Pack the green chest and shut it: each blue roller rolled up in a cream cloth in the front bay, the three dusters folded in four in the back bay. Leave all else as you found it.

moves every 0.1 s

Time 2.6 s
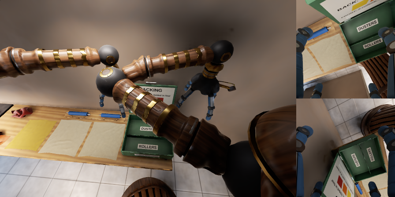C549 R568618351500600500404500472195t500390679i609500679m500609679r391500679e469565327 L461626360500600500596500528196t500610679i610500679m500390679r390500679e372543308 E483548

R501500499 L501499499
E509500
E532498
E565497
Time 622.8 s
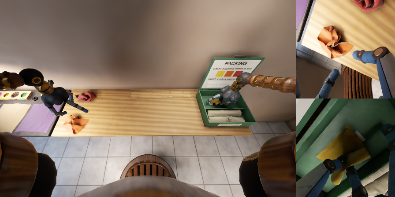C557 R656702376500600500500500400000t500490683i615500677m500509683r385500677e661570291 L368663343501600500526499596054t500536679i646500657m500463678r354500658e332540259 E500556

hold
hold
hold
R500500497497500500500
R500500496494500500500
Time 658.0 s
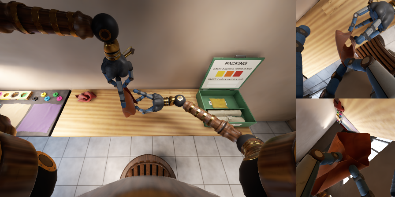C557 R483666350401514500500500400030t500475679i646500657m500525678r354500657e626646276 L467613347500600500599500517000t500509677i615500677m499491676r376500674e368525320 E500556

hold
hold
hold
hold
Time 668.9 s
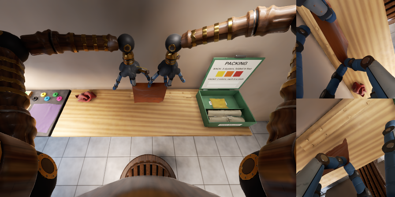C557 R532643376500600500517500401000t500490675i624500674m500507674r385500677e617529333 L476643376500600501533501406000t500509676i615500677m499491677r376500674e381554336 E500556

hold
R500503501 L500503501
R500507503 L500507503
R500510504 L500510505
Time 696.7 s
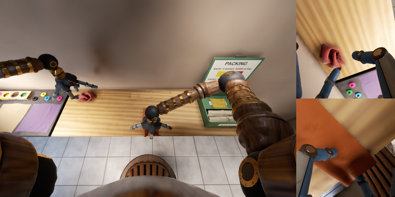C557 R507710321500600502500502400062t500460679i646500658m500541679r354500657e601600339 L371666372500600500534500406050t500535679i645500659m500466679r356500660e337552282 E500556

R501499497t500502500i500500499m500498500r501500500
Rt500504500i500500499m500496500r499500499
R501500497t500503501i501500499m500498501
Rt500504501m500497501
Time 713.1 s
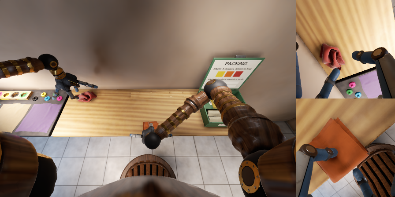C557 R507713310501593537499537407061t500460679i646500657m500540678r354500658e588613337 L371666373500600500534500406050t500535679i645500659m500466679r356500660e337552283 E500556

R501500505
R501499507
R501499509
R500499509
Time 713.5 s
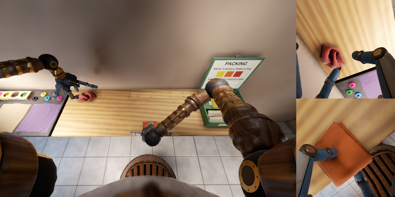C557 R507713314501593537499537407061t500460679i646500657m500540678r354500658e590611338 L371666373500600500534500406050t500535679i645500659m500466679r356500660e337552283 E500556

R500500508
R501500506
R501499503498500500500
R501498501495500500500
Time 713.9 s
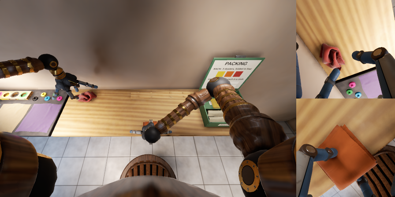C557 R507712316501594534499534406061t500460679i646500657m500540678r354500658e591609338 L371666372500600500534500406050t500535679i645500659m500466679r356500660e337552283 E500556

R501497501494500500500
R501496501493500500500
R501496501493500500500e506488504
R501497501494500500500
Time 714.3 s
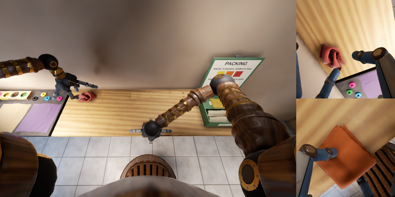C557 R507711317501597525499525403061t500460679i646500657m500540678r354500658e594605339 L371666372500600500534500406050t500535679i645500659m500466679r356500660e337552283 E500556

R500497501495500501500
R501497501495500501500
R502497501495500500500
R501497502495500500500
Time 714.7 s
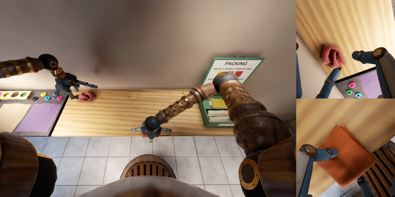C557 R507710317500598518499518402061t500460679i646500657m500540678r354500658e596602340 L371666372500600500534500406050t500535679i645500659m500466679r356500660e337552283 E500556

R500498502495500500500
R500498502496500500500
R501498502497500500500
R502499503497500500500
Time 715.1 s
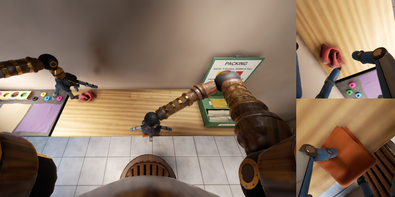C557 R507710318501599512499512401061t500460679i646500657m500540678r354500658e598600340 L371666372500600500534500406050t500535679i645500659m500466679r356500660e337552282 E500556

R501499504497500500500
R501498504
R501498503498500500500
R501499502498500501500
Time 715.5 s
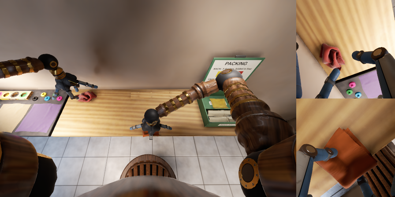C557 R507709320501600508499508400061t500460679i646500657m500540678r354500658e598599340 L371666372500600500534500406050t500535679i645500659m500466679r356500660e337552282 E500556

hold
hold
hold
R501500498
Rt500504499i498500502m500494498r502500502
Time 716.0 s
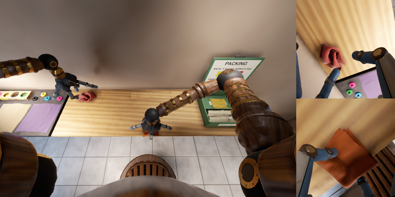C557 R507709320500600508499508400061t500460679i646500657m500540678r354500658e599599340 L371666372500600500534500406050t500535679i645500659m500466679r356500660e337552282 E500556

R501499497501500500500t500501500i501500500m500499500r500500499
R501499496t500504501m500497501r500500499
R501500496501500500500t500503501m500498501r499500499
R501500497502500500500t500504500m500496500
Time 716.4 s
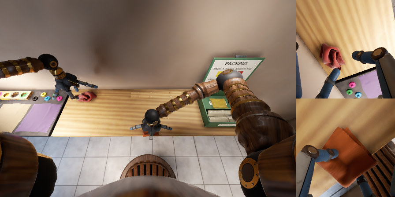C557 R507709319500600509499509400054t500464679i647500657m500537679r355500657e599599340 L371666372500600500534500406050t500535679i645500659m500466679r356500660e337552283 E500556

R501499497t500506500m500495500
R501499497501500500500m500495500
R501499497501500500500t500505500m500496500
R501499496502500500500t500505500m500495500
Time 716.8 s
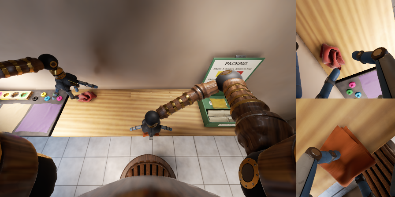C557 R507709318500599511499511401043t500470679i647500657m500532679r354500657e599600340 L371666372500600500534500406050t500535679i645500659m500466679r356500660e337552283 E500556

R501499496t500505500m500495500
R500500496501500500500t500505500m500495500
R500500497501500500500t500504500m500495500
R501499497t500505500m500495500
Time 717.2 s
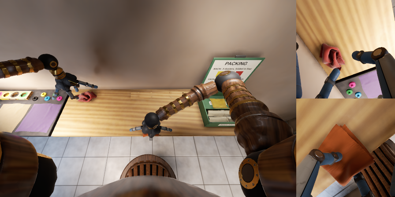C557 R507709317500599512499512401031t500476679i647500657m500527679r354500658e598601340 L371666372500600500534500406050t500535679i645500659m500466679r356500660e337552283 E500556

R501499497501500500500t500504500m500495500
R501499496502500500500t500505500m500494500
Rm500494500
R501500497501500500500t500505500m500494500
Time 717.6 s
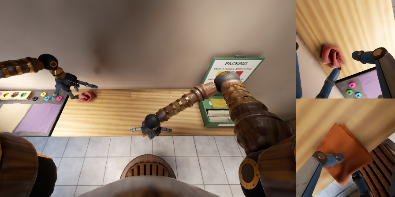C557 R507709316500599514499514401020t500481679i647500657m500521679r354500658e597601340 L371666372500600500534500406050t500535679i645500659m500466679r356500660e337552283 E500556

R501500497501500500500t500502499m500496499
R501500497501500500500t500505497i498500502m500493496r502500502
R501499498501500500500t500503500i499500500m500497500r500499500
R501499498501500500500t500501500m500498499r500499500e496498502
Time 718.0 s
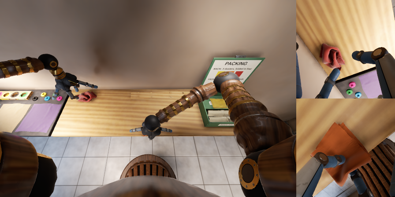C557 R507709316500599516499516401009t500486677i646500658m500515677r355500658e597602340 L371666372500600500534500406050t500535679i645500659m500466679r356500660e337552283 E500556

R501500498502500500500t500503498i498500502m500493497r503500502
R501500498t500503501i503500497m500497501r499501499
hold
Rt500502502m500499502
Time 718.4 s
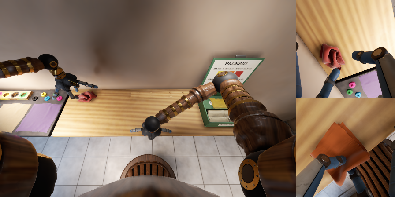C557 R507709315501598517499517402004t500489679i642500661m500512679r355500658e596602340 L371666372500600500534500406050t500535679i645500659m500466679r356500660e337552283 E500556

Rt500505500m500495500
Rt500506500m500494500
Rt500506500m500493501
Rt500508499m500491500
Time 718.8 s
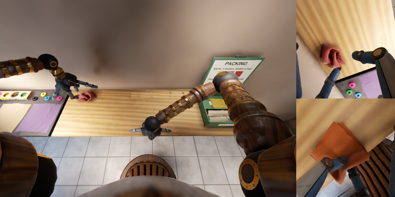C557 R507709315501598517499517402001t500491681i642500661m500511682r354500657e596602340 L371666372500600500534500406050t500535679i645500659m500466679r356500660e337552283 E500556

Rt500510495i504500497m500487493r501500501
Rt500517490i500500499m500477487r507500506
Rt500523487i496500504m500468481
Ri492500506r508500506
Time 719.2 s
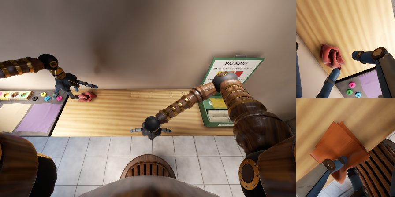C557 R507709315501599517499517402000t500492682i641500662m500511683r359500662e596602340 L371666372500600500534500406050t500535679i645500659m500466679r356500660e337552283 E500556

Ri492500506r508500506
Ri492500506r508500506
Ri492500505r508500505
Ri492500505r508500505
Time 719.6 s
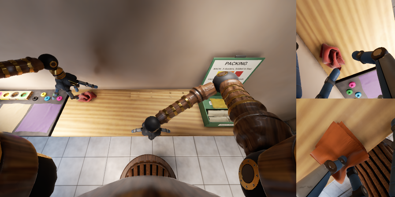C557 R507709315501599517499517402000t500491682i631500669m500510684r368500668e596602340 L371666372500600500534500406050t500535679i645500659m500466679r356500660e337552283 E500556

Ri492500505r508500505
Ri492500505r508500505
Ri492500504r509500505
R501497500
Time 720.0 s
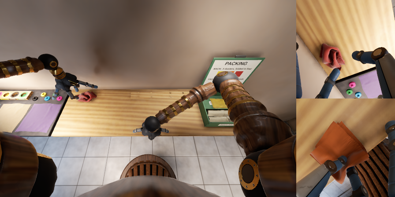C557 R507709315501599517499517402000t500491682i622500675m500510684r378500674e596602340 L371666372500600500534500406050t500535679i645500659m500466679r356500660e337552283 E500556

R501494501501500500500i496500502
R500491502502500500500i496500502r503500501
R500487503r503500501
R501484504501500500500
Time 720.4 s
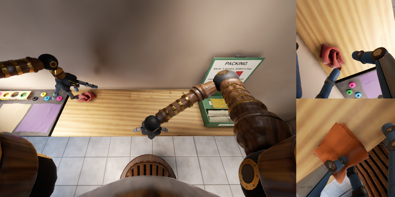C557 R506705317501598519499519402000t500491682i617500677m500510684r383500677e596600341 L371666372500600500534500406050t500535679i645500659m500466679r356500660e337552283 E500556

R501483505501500500500i499500500
R501482505501500500500r501500500
R501482506502500500500
R502481507503500500500
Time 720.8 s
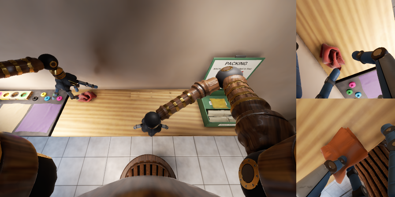C557 R507697320500598521499521402000t500491682i615500677m500510684r385500677e597595342 L371666372500600500534500406050t500535679i645500659m500466679r356500660e337552283 E500556

R503481507503500500500e501484505
R503480508503500500500
R503479510504500500500
R505479511504500500500
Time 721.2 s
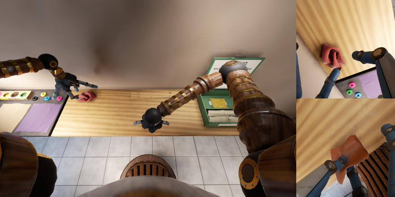C557 R507688324500597525499525403000t500491682i615500677m500510684r385500677e599588344 L371666372500600500534500406050t500535679i645500659m500466679r356500660e337552282 E500556

R507479511504500500500
R509480510503500500500
R511481509503500500500
R514482509504500500500
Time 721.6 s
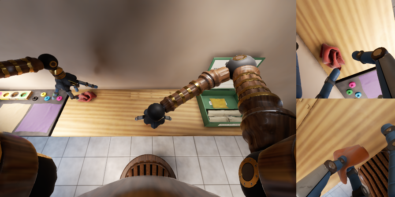C557 R511680329500595530499530405000t500491682i615500677m500510684r385500677e603582343 L371666372500600500534500406050t500535679i645500659m500466679r356500660e337552282 E500556

R517483510504500500500
R522484511503500500500e522479493
R527484513503500500500e526475490
R532485514503500500500e531473486
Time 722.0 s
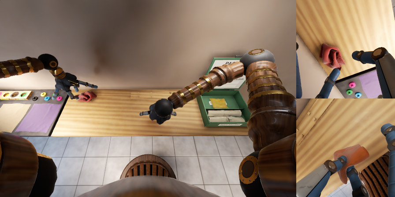C557 R520673334500594535499535406000t500491682i615500677m500510684r385500677e613572340 L371666372500600500534500406050t500535679i645500659m500466679r356500660e337552282 E500556

R535485514503500500500
R537486515503500500500
R539487516503500500500
R540488516504500500500e536472472
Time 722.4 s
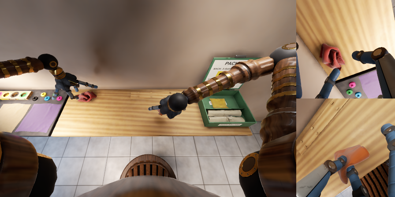C557 R536667341500592539500539408000t500491682i615500677m500510684r385500677e630561330 L371666372500600500534500406050t500535679i645500659m500466679r356500660e337552282 E500556

R539490515504500500500e532472472
R538492514503500499500
R537494514503501499500
R536496513503501500500e527484470
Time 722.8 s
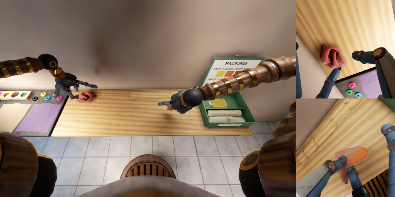C557 R552663348501590543500543410000t500491683i615500677m500510684r385500677e643551317 L371666372500600500534500406050t500535679i645500659m500466679r356500660e337552282 E500556

R536497512e524482470
R536497510502500500500e521480471
R537497510502500500500
R537498510502500500500e520489468
